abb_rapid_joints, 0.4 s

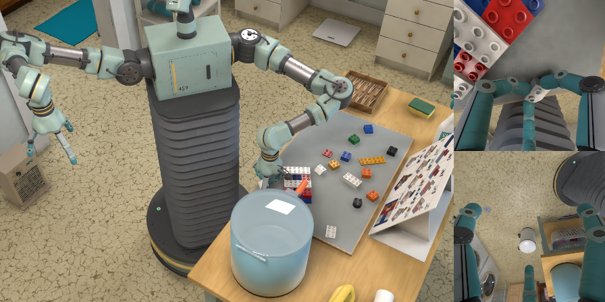R joints 7 114 8 109 -102 118 71, 321 -478 339, 0 0 -100, 0 100 0, 142, tips 0 -82 147, 71 41 147, -71 41 147. L joints 82 43 -104 121 -133 92 21, 396 183 22, 0 0 -100, 84 -54 0, 22, tips 0 25 132, 5 -3 132, -22 -13 132. Torso joints 405. Base. Camera 1474 -262 1426, -66 18 -73, 28 96 -1
T_ROB_R: MoveAbsJ [7.5,114.1,7.6,108.9,-101.8,118.0,70.7], vmax, fine, tool0;
T_ROB_R: g_MoveTo 142.1;
T_ROB_R: Set_thumb [0.0,-81.8,146.7];
T_ROB_R: Set_index [70.7,40.7,146.7];
T_ROB_R: Set_middle [-70.7,40.7,146.7];
T_ROB_L: MoveAbsJ [81.9,43.0,-104.0,121.5,-132.8,91.5,21.0], vmax, fine, tool0;
T_ROB_L: g_MoveTo 22.1;
T_ROB_L: Set_thumb [0.0,25.4,132.3];
T_ROB_L: Set_index [5.0,-3.1,131.6];
T_ROB_L: Set_middle [-22.0,-13.5,132.1];
Set_torso [404.6];
Set_base [0.0,0.0,0.0];

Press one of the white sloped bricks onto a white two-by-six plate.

T_ROB_L: MoveAbsJ [83.0,43.9,-102.4,122.4,-131.6,93.3,24.0], vmax, fine, tool0;
T_ROB_L: g_MoveTo 6.5;
T_ROB_L: Set_thumb [0.0,20.3,130.3];
T_ROB_L: Set_index [1.6,-0.6,128.6];
T_ROB_L: Set_middle [-16.6,-9.4,129.6];
Set_base [0.3,0.0,0.0];
